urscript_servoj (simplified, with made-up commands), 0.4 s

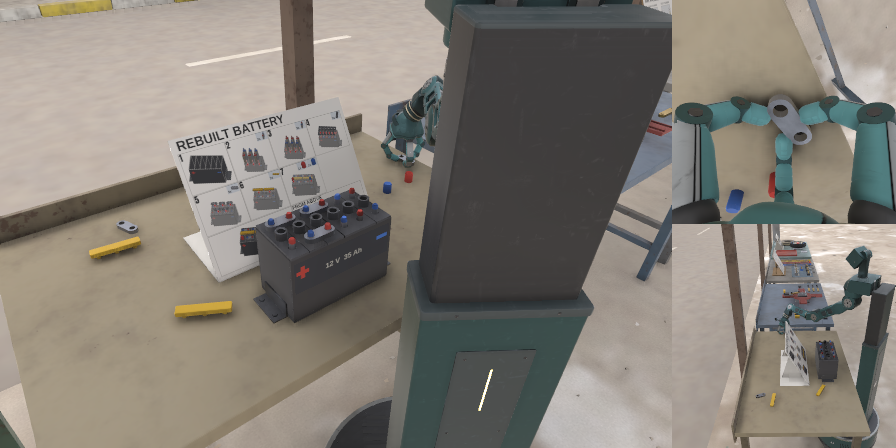R joints 8 49 46 38 -82 107, 651 -14 1, 0 0 -100, -45 -89 0, 30, tips 0 -24 136, 22 13 136, -18 11 135. Torso joints 649. Base. Camera -610 252 664, 82 -4 -57, -5 -100 1
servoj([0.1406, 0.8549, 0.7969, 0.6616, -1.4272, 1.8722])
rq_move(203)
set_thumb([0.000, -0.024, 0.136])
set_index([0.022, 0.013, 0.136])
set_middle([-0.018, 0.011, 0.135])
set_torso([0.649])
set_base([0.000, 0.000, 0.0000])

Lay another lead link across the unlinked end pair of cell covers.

servoj([0.1392, 0.7891, 1.0823, 0.6265, -1.5462, 2.0780])
rq_move(228)
set_thumb([0.000, -0.020, 0.133])
set_index([0.013, 0.007, 0.131])
set_middle([-0.013, 0.008, 0.132])
set_base([0.000, 0.000, 0.0002])
